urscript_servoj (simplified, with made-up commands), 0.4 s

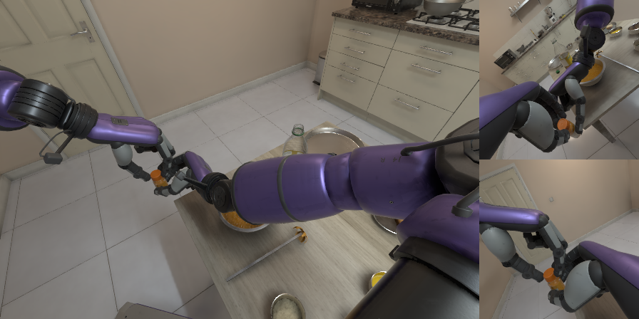R joints -49 137 36 127 132 18 35, 650 -43 95, -18 85 -50, 98 20 -1, 35, tips 26 50 218, 41 111 220, 10 112 219, -17 75 98, -39 73 89. L joints 122 26 -98 117 80 -58 49, 650 -34 154, 0 3 -100, -67 74 2, 28, tips 27 -53 217, 41 -108 219, 11 -106 218, -18 -75 98, -39 -73 89. Torso joints 258. Camera 259 -457 679, 67 20 -72, 22 -97 -7
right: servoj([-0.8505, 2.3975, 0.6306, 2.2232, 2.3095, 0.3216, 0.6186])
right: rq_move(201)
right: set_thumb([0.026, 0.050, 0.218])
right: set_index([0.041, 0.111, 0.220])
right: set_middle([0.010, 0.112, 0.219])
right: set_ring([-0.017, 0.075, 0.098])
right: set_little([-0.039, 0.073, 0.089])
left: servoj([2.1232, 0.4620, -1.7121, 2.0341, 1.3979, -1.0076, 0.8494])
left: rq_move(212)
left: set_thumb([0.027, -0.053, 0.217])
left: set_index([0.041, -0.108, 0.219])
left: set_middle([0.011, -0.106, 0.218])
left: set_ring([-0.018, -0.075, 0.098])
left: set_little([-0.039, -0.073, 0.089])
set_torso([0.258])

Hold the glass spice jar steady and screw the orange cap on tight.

right: servoj([-0.8536, 2.3919, 0.6363, 2.2217, 2.3020, 0.3148, 0.6218])
right: rq_move(224)
right: set_thumb([0.029, 0.074, 0.211])
right: set_index([0.039, 0.098, 0.216])
right: set_middle([0.010, 0.100, 0.214])
right: set_ring([-0.018, 0.075, 0.098])
right: set_little([-0.038, 0.073, 0.089])
left: servoj([2.0179, 0.5082, -1.6358, 1.9252, 1.6899, -0.9171, 0.1749])
left: rq_move(235)
left: set_thumb([0.029, -0.076, 0.211])
left: set_index([0.039, -0.094, 0.215])
left: set_middle([0.011, -0.098, 0.215])
left: set_ring([-0.018, -0.076, 0.097])
left: set_little([-0.038, -0.073, 0.089])
